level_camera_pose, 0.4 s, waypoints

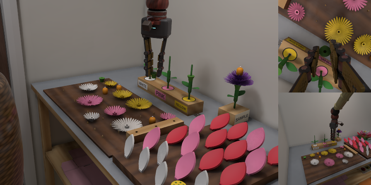R 62 340 1062, 0 100 -1, -93 0 38, 22. Camera 489, 1 37 93, 100 -3 0
R515585515500600499407500538022

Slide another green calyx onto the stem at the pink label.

R525570534500600499421500561019
